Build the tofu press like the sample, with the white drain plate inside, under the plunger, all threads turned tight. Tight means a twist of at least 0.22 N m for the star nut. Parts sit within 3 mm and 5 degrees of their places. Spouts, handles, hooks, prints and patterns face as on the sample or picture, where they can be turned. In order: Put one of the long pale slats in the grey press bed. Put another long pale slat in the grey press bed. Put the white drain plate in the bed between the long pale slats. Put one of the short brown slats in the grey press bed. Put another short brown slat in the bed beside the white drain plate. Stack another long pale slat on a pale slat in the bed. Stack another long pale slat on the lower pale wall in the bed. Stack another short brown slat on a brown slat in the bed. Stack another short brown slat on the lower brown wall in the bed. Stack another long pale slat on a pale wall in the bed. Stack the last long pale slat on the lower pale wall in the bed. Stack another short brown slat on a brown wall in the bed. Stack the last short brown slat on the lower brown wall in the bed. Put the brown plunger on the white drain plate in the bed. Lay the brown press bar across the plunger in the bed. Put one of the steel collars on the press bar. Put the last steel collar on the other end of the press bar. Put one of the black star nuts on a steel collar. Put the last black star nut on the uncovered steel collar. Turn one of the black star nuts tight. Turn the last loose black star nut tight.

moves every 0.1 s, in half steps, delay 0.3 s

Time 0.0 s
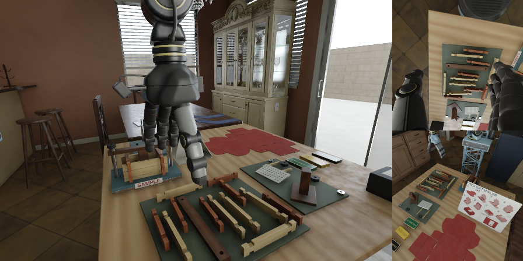C517 R489542343500600500451499587152t500408676i530590678m500590678r470590678e405396322

hold
B505500496
B518500488
B535499477
R504504499 B546499469
B546499469
B537499476
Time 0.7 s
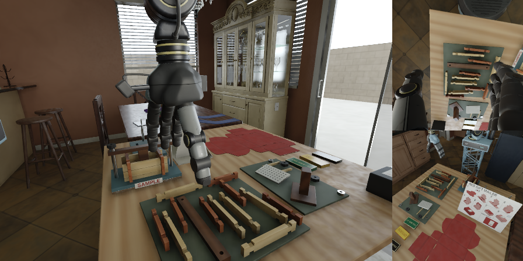C517 R495542342500600500454500589152t500408676i530590678m500590678r470590678e410396323

B521500485
R498498501
hold
hold
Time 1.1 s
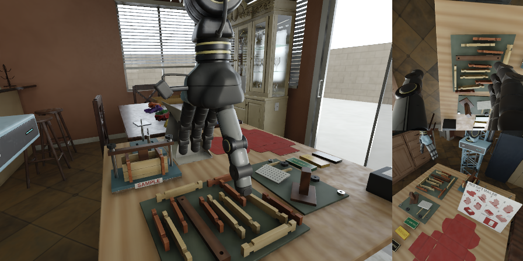C517 R510542337499600501460499592152t500408676i530590678m500590678r470590678e423396324

hold
hold
hold
R499490504t500502500i500498500m500498500r500498500
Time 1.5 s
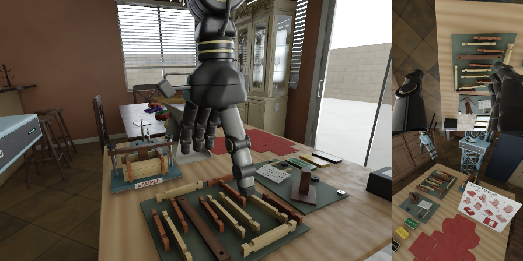C517 R510542337500600501460499592152t500408676i530590678m500590678r470590678e423396324

R498482508t500506500i500494500m500494500r500494500
R494480515t500509500i500491500m500491500r500491500
R492490523t500510500i500490500m500490500r500490500
R489506536t500510499i500490499m500490499r500490499
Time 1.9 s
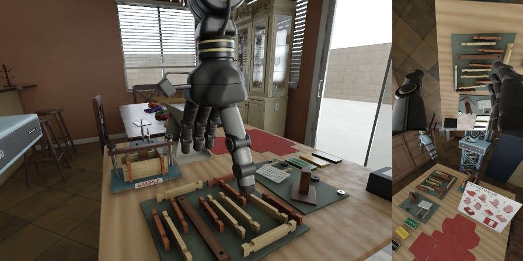C517 R509540337500600501460499592152t500410676i530588678m500588678r470588678e422395325

R486518548500498500500t500508499i500490499m500490499r500490499
R484528554t500507500i500489500m500489500r500489500
R484534556500498500500t500506500i500489500m500489500r500489500
R482538555t500507500i500489500m500489500r500489500
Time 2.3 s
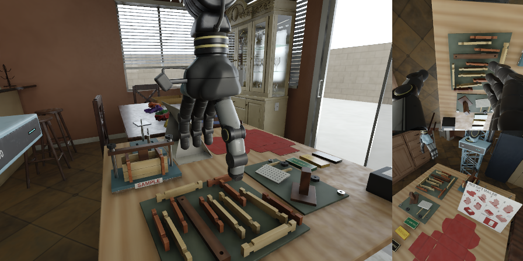C517 R507541344500600500460499591129t500422676i530574678m500574678r470574678e422394328

R482538555500498500500t500507500i500488500m500488500r500488500
R482540555t500508499i500488500m500488500r500488500
R482542555500498500500t500509499i500488500m500488500r500488500
R483542558t500509500i500488500m500488500r500488500
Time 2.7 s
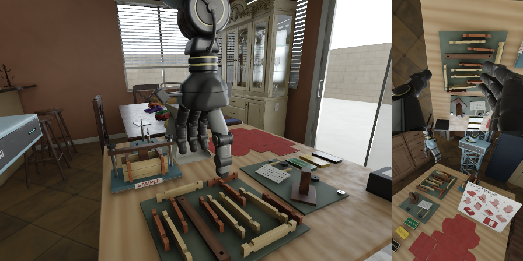C517 R503548356500600500459500591109t500429676i530561678m500561678r470561678e426396332

R481540557500498498500t500510500i500488500m500488500r500488500
R481540557t500510500i500488500m500488500r500488500
R482540555502498500500t500511500i500488500m500488500r500488500
R482540555t500511500i500488500m500488500r500488500
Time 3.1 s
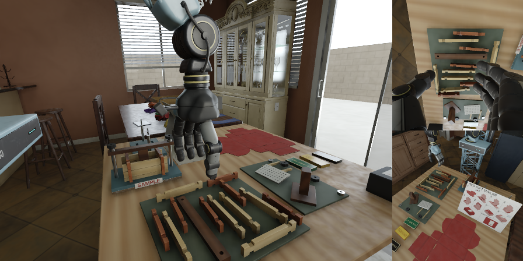C517 R500557367500600500458500591086t500438676i530547678m500547678r470547678e431398338

R484540556500498500500t500511500i500488500m500488500r500488500
R481540557t500511500i500488500m500488500r500488500
R481540557500498498500t500512500i500489500m500489500r500489500
R482540553t500512500i500495500m500495500r500495500
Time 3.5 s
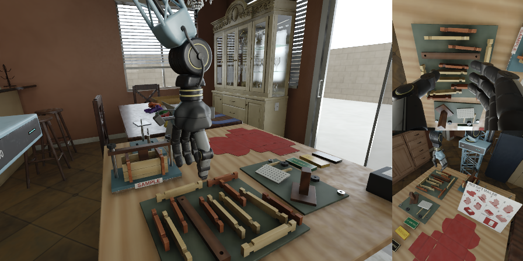C517 R496565378500600500457500590060t500450676i530533678m500533678r470533678e437402344

R484538556500498500500t500512500i500495500m500495500r500495500
R481540557500498500500t500512500
R484542556500498500500t500512500i500498500m500498500r500498500
R482542553500498500500t500503499i500498499m500498499r500498499
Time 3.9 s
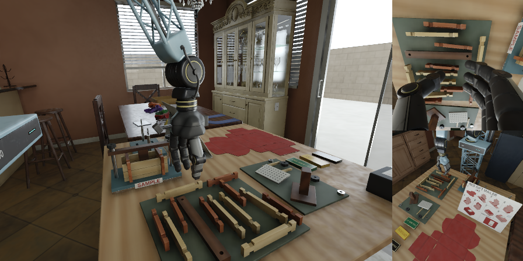C517 R492573390500600500456500590039t500463676i530524678m500524678r470524678e442406353

R485540552t500510497i500494498m500494498r500494498
R484538546500498498500t500502500i500500501m500500501r500500501
R486536540t500501500i500501500m500501500r500501500
R490534531t500507499i500498500m500498500r500498500
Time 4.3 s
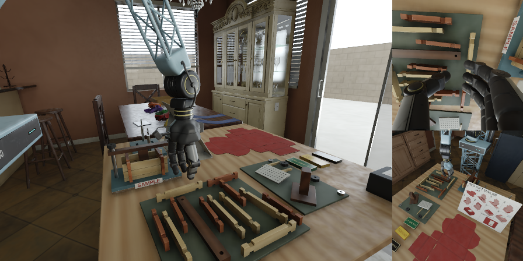C517 R489582401500600499455500589026t500472675i530521677m500521677r470521677e447411363

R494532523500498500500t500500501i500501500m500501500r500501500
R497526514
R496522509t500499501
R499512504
